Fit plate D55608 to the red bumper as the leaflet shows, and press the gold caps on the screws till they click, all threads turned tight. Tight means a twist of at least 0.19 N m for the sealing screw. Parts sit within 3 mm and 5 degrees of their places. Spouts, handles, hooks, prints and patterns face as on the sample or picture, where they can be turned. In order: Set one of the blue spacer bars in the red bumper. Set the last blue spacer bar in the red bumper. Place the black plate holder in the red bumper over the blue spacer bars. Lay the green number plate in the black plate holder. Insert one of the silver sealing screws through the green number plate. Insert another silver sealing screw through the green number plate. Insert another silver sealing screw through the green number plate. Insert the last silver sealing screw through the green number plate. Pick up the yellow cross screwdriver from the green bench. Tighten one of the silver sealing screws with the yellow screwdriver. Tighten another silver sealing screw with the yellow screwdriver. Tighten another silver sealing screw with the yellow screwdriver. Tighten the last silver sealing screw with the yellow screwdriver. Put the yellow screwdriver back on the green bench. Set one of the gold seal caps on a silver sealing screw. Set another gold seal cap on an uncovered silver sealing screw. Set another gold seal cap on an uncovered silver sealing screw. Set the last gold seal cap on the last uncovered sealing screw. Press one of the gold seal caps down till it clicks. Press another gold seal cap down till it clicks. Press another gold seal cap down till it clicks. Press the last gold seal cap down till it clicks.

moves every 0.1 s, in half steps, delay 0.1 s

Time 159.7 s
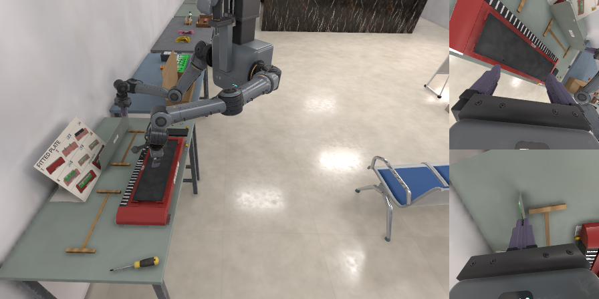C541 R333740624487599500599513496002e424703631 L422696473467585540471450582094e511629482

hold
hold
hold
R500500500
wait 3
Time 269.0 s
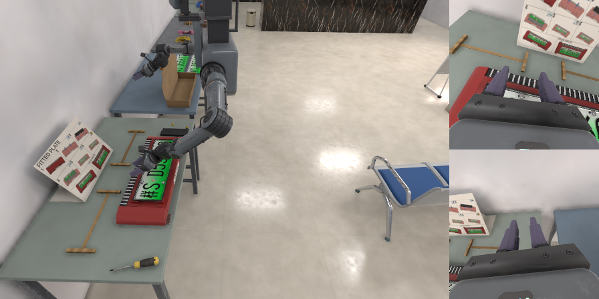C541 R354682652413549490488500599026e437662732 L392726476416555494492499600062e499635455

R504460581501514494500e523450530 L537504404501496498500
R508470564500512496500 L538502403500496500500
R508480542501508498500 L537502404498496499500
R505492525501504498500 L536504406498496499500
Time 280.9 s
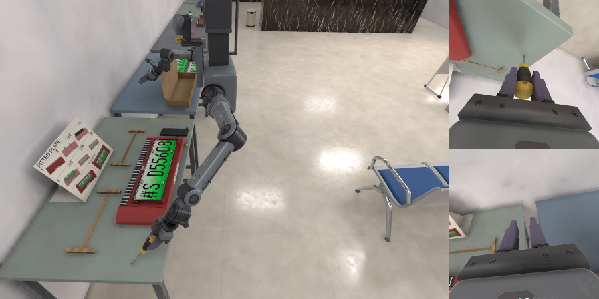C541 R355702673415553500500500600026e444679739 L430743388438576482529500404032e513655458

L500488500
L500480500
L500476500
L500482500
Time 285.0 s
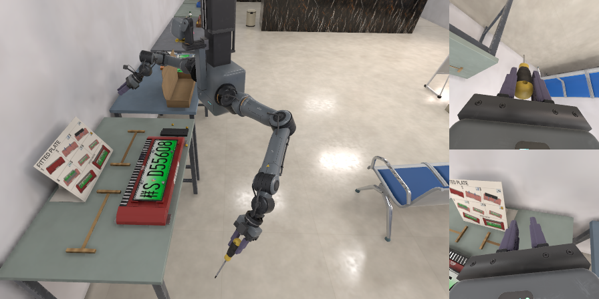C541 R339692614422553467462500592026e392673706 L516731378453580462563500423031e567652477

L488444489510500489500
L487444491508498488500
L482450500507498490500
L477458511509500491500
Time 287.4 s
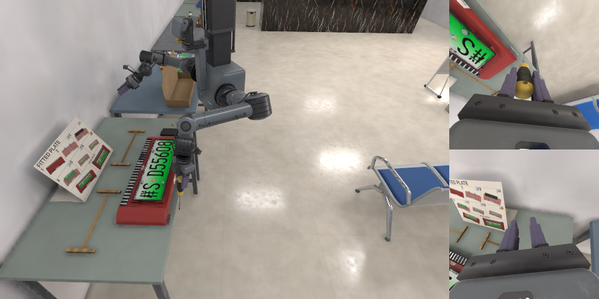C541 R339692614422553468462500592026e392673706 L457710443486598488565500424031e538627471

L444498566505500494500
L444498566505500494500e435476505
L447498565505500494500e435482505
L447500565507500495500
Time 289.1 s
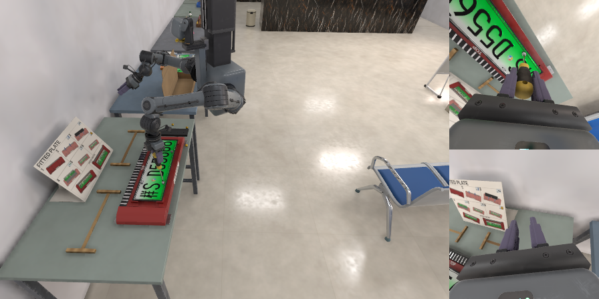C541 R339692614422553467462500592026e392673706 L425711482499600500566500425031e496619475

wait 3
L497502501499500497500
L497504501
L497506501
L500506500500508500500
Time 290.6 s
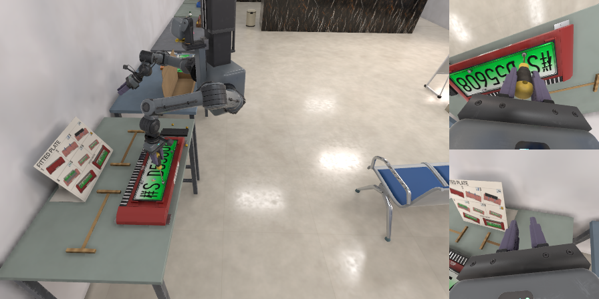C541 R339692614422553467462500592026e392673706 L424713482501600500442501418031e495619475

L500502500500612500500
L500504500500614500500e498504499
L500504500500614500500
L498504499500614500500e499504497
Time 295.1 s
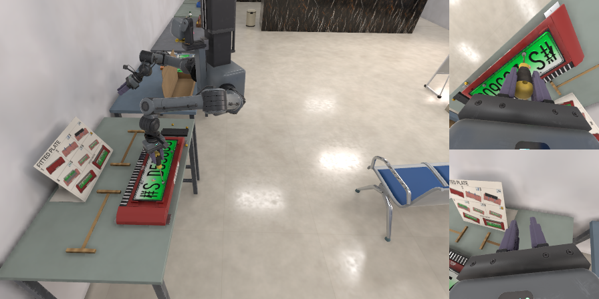C541 R339692614422553467462500592026e392673706 L424712482501600500431500427031e495623473

L501502503500390500500e499496502
L500506500500432500500
L500508500500484500500
L501508498500546500500
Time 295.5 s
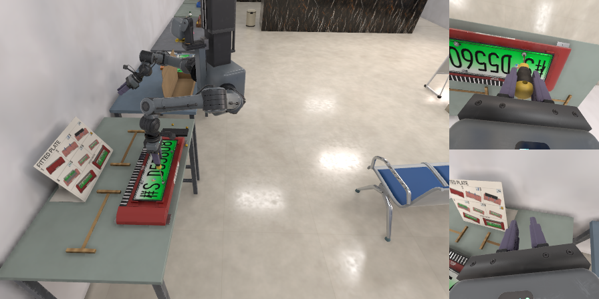C541 R339692614422553467462500592026e392673706 L424713482500600500498500400031e495622473

L501504498500594500500e499492506
L501502498500614500500
L500504500500618500500
L498504499500618500500e494484513
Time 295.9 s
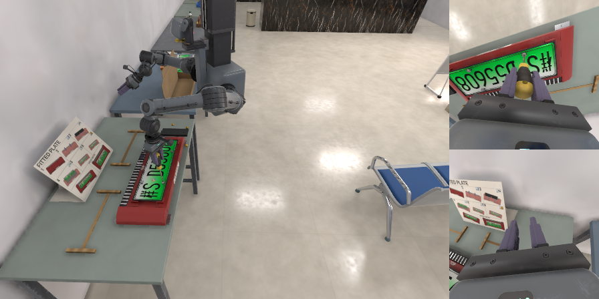C541 R339692614422553467462500592026e392673706 L424714482500600501444501417031e495621474

L500504500500616500500e497502501
L500504500500616500500e499504497
L500504500500618500500e499504497
L500504500500618500500e499502497
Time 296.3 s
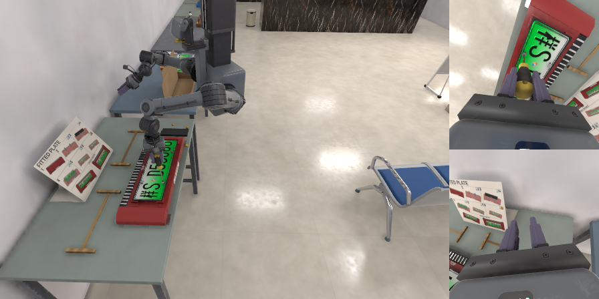C541 R339692614422553467462500592026e392673706 L424714482501600500400501492031e494619475

L500504500500618500500e500500500
L500504500500618500500e499504497
L500504500500618500500
L500504500500616500500e501502498
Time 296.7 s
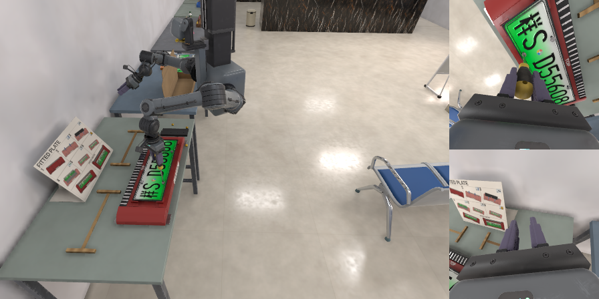C541 R339692614422553467462500592026e392673706 L424714482501600500432500573031e494620475

L501504503500616500500e501504498
L502504501500618500500e501502498
L502504501500618500500e499504497
L500504500500616500500
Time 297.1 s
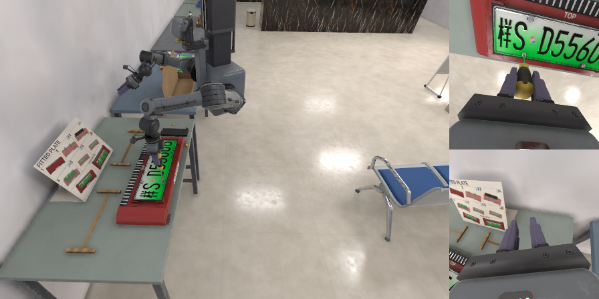C541 R339692614422553467462500592026e392673706 L424714482501600500514500599031e494619476

L500504500500618500500e498494504
L502504501500618500500e501508494
L502504501500618500500e500508496
L502504501500618500500
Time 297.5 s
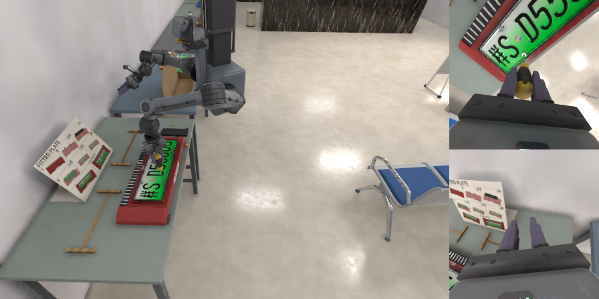C541 R339692614422553467462500592026e392673706 L424714482501600500586499551031e494619475

L502504501500610500500
L502504501500568500500
hold
hold
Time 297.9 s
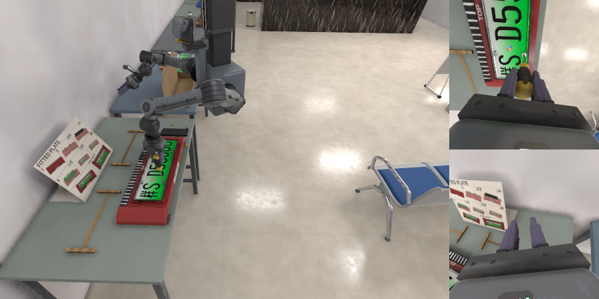C541 R339692614422553467462500592026e392673706 L424714482501600500598500480031e494617477

L500504500500500500500
hold
hold
L500496500e502504496
L500490500500492500500
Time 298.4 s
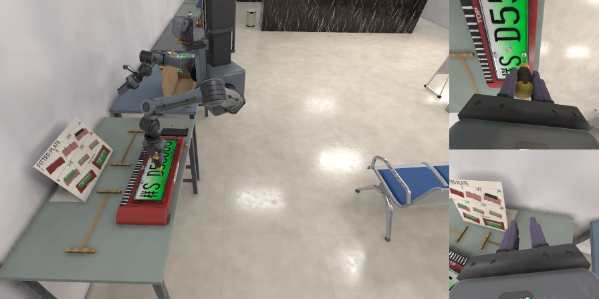C541 R339692614422553467462500592026e392673706 L424714482501600500598499478031e494617478

L500490500500450500500
L498496499498406499500
L498500499498386499500e501520485
L498500499499382502500
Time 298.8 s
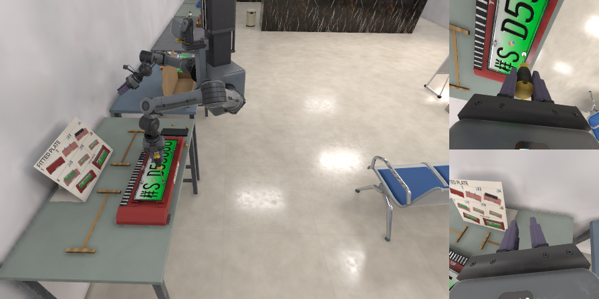C541 R339692614422553467462500592026e392673706 L424712482501600500597499526031e494618477

L500500500499384502500
L500500500500384500500e499520488
L499500497500382500500
L499500497500382500500e500502500
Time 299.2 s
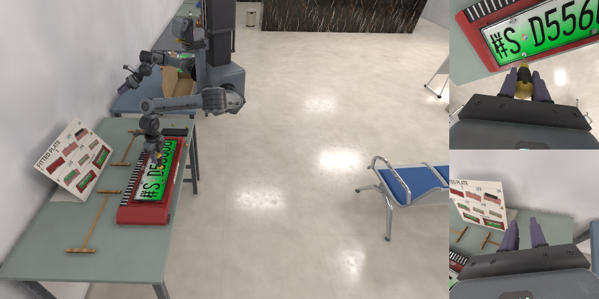C541 R339692614422553467462500592026e392673706 L424712482500600500540500591031e495622473

L501498498498382499500
L502498501498382499500
L500500500500384500500e500498500
L501500498500384500500
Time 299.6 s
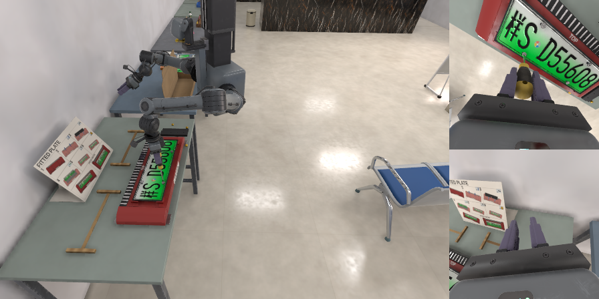C541 R339692614422553467462500592026e392673706 L424712482501600500454500589031e495623473

L501498498500382500500e502496501
L502500501498382499500
L502500501498382499500
L500500500500382500500e501496503
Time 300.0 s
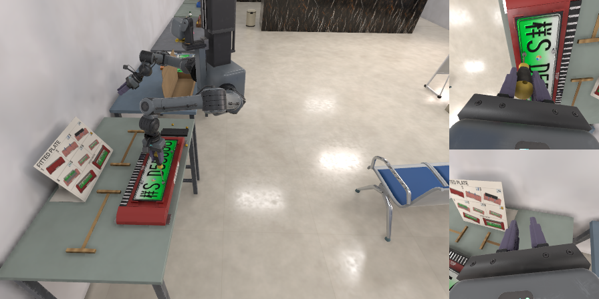C541 R339692614422553467462500592026e392673706 L424712482501600500402501519031e495623473

L500500500500382500500
L502498501498384499500
L502500501498382499500e502498501
L500500500500382500500
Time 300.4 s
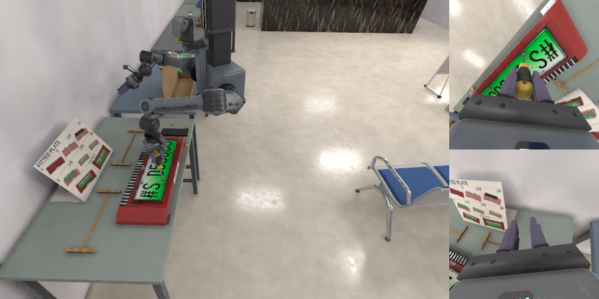C541 R339692614422553467462500592026e392673706 L424712482501600500423501436031e495623473

L499500502500382500500e501502498
L499500502500392500500e501496503
L500506500500432500500
L500510500500484500500
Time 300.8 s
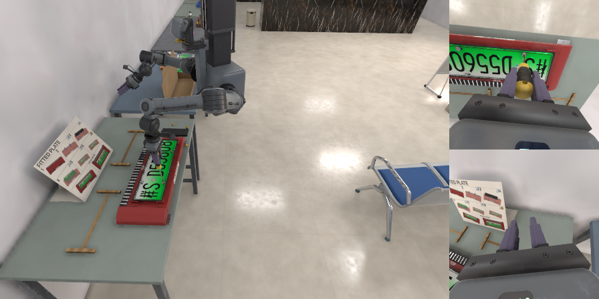C541 R339692614422553467462500592026e392673706 L424713482501600500495500400031e495623473

L500508500500546500500
L500504500500594500500e500490504
L501502498500614500500
L501504498500618500500e499490506
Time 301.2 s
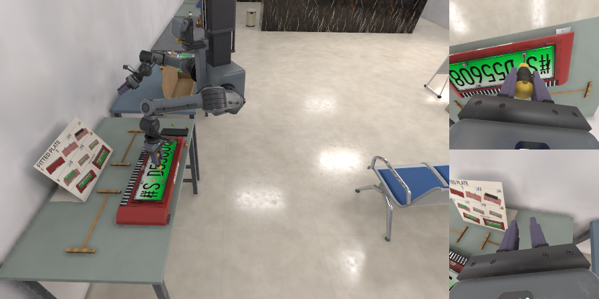C541 R339691614422553467462500592026e392673706 L424714482501600500454501411031e495622474

L500504500500618500500
L500504500500616500500e498490508
L500504500500616500500e501502498
L500504500500618500500
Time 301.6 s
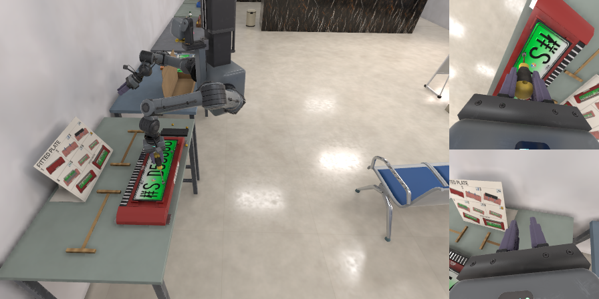C541 R339692614422553467462500592026e392673706 L424714482501600500402501481031e494619476

L500504500500618500500e500504496
L500504500500618500500
L500504500502618501500e500502500
L500504500500618500500e502506496
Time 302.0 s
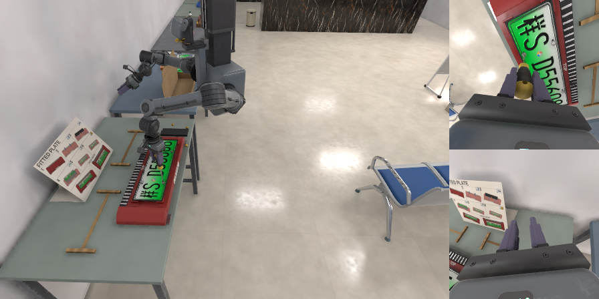C541 R339692614422553467462500592026e392673706 L424714482501600500424500565031e494619476

L500504500500618500500
L500504500500618500500e499504497
L502504501500616500500
L502504501500616500500e502504496
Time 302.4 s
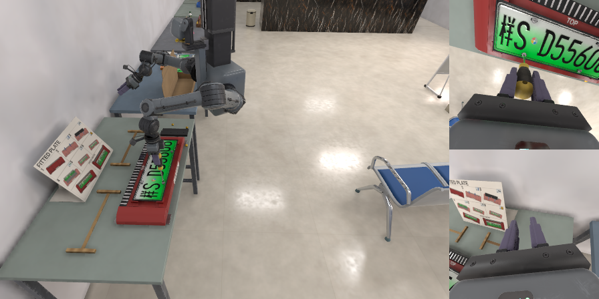C541 R339692614422553467462500592026e392673706 L424714482501600500503500600031e494619476

L502504501500618500500e502504496
L502504501500618500500e500500500
L502504501500618500500e499498502
L502504501500618500500e500506496
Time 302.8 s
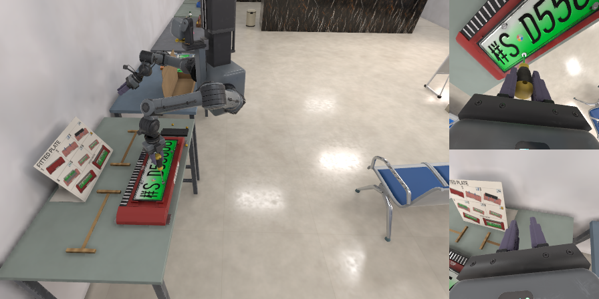C541 R339692614422553467462500592026e392673706 L424714482501600500580499561031e494619476

L502504501500618500500
L502504501500610500500e499492506
L500504500500568500500
hold
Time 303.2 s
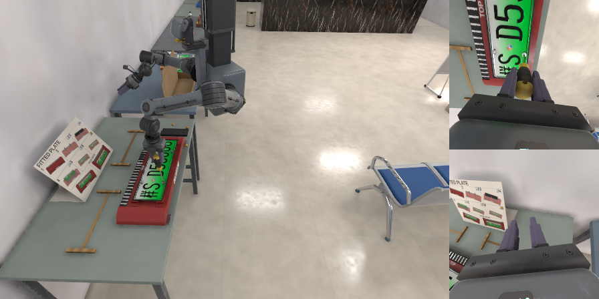C541 R339692614422553467462500592026e392673706 L424714482501600500599500483031e494618476

hold
hold
L502496501
L502490501500492500500
L500490500500450500500
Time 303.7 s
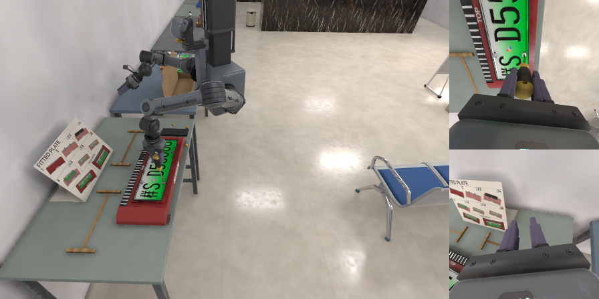C541 R339692614422553467462500592026e392673706 L424714482501600500598500479031e494618476

L496496498498406499500
L498500499498386499500e498520486
L498500499499384502500
L501500498499384502500
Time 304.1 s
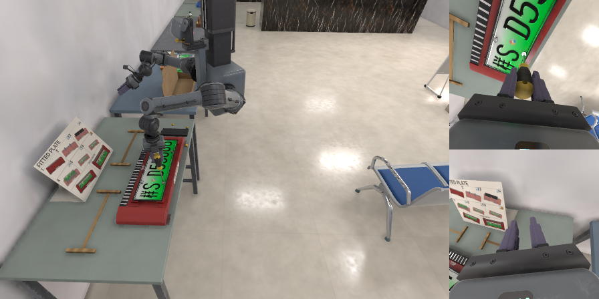C541 R339691614422553467462500592026e392673706 L424713482501600500593499537031e494620475

L501498498500382500500e501518489
L498500499500382500500e497508496
L498500499500382500500
L501498498498382499500
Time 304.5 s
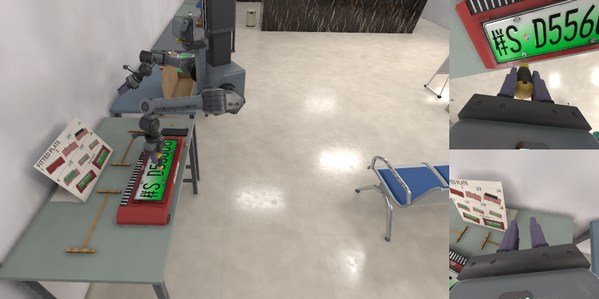C541 R339692614422553467462500592026e392673706 L424713482500600500529500596031e495623473

L503500499498382499500e501496503
L500500500500384500500
L500498500500384500500
L501500498500382500500e502496501
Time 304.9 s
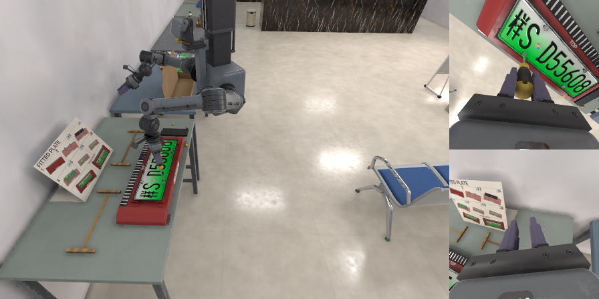C541 R339692614422553467462500592026e392673706 L424713482501600500444500583031e495623473

L501500498498382499500
L502500501498382499500e501496503
L502500501500382500500
L502498501500384500500
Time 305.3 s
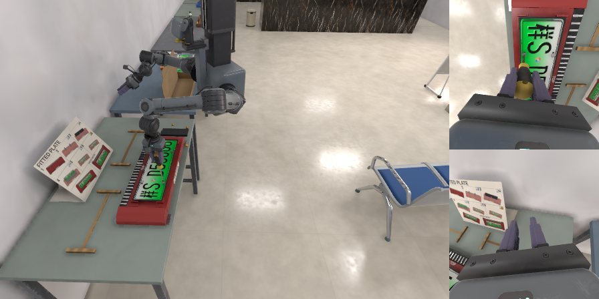C541 R339692614422553467462500592026e392673706 L424713482501600500400501508031e495623473

L500498500500382500500e501496503
L500500500498382499500
L499500502498382499500
L499500502500382500500e502496501
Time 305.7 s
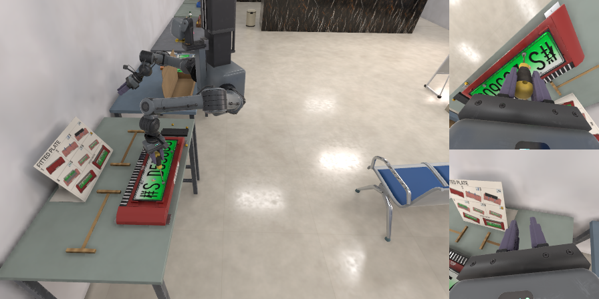C541 R339692614422553467462500592026e392673706 L424712482501600500431500427031e495623473

L500500500500390500500
L502506501500432500500
L502512501500484500500
L500508500500546500500
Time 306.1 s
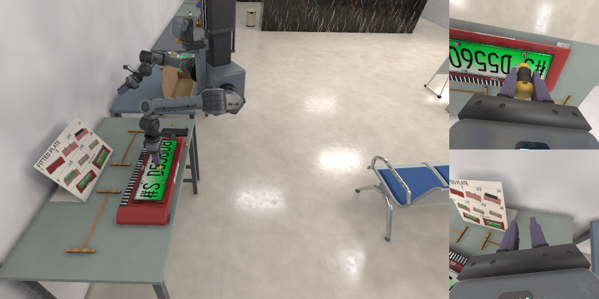C541 R339692614422553467462500592026e392673706 L424713482501600500498500400031e495624473

L501504498500594500500
L501502498500614500500e499490506
L500502500500618500500
L500504500500618500500e496490507
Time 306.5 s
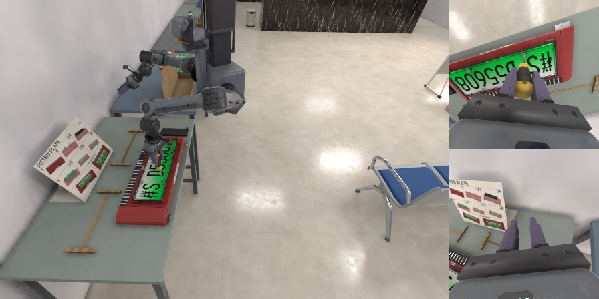C541 R339692614422553467462500592026e392673706 L424714482501600500444501417031e495622474

L500504500500618500500
L500504500500618500500e499498502
L500504500500618500500e498502499
L500504500500616500500
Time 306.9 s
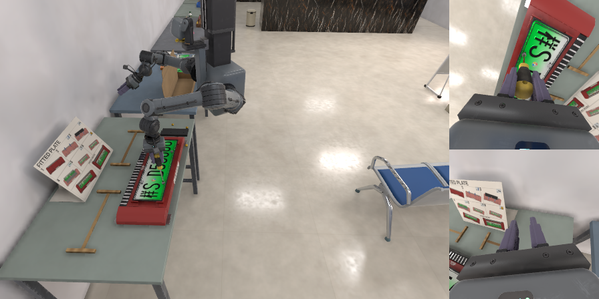C541 R339692614422553467462500592026e392673706 L424714482501600500400501492031e494620475

L500504500500616500500e498502499
L500504500500618500500
L500504500500618500500e500508496
L500504500500618500500
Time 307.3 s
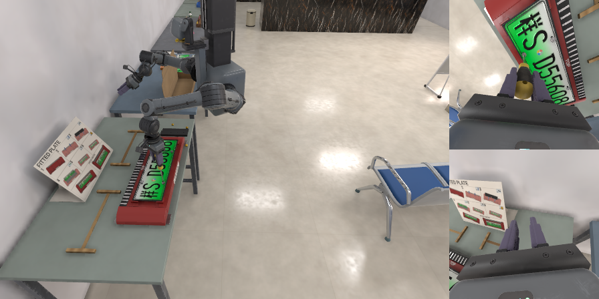C541 R339692614422553467462500592026e392673706 L424714482501600500431500572031e494619476

L500504500500618500500e499498502
L500504500500618500500e500506496
L502504501500618500500
L502504501500616500500e502504496
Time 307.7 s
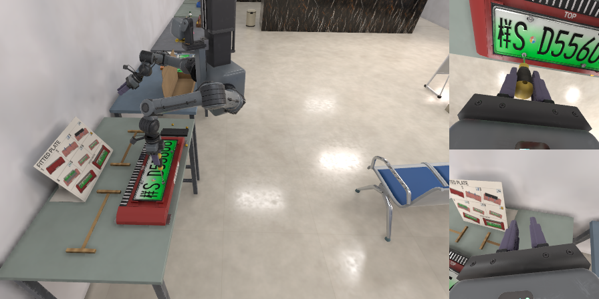C541 R339692614422553467462500592026e392673706 L424714482501600500514500599031e494620476

L502504501500616500500
L502504501500618500500e500500500
L502504501500618500500
L502504501500618500500e499504497
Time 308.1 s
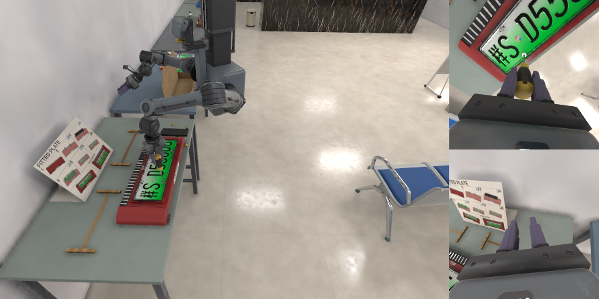C541 R339692614422553467462500592026e392673706 L424714482501600500586499552031e494619476

L502504501500610500500e500506496
L500504500500568500500
hold
hold
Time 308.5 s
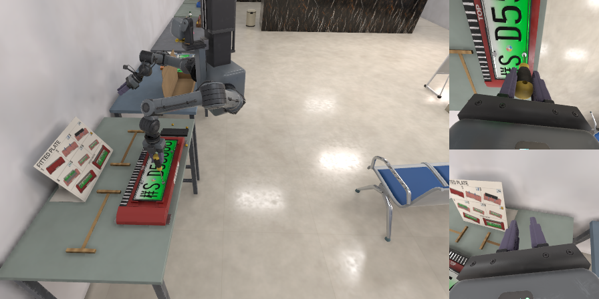C541 R339692614422553467462500592026e392673706 L424714482501600500598499480031e494619476

L502502501500500500500
hold
hold
L500496500
